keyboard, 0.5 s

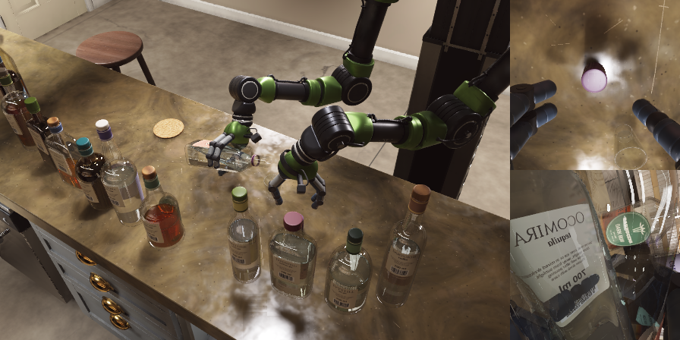R -141 894 936, -48 35 -81, -39 -91 -16, 24, tips 0 -20 141, 12 20 142, -12 21 142. L 65 854 770, 0 100 -1, -100 0 6, 69, tips 0 43 145, 12 -43 146, -12 -42 146. Camera 959, -3 70 72, 100 4 0

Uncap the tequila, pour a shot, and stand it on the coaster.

R> x15
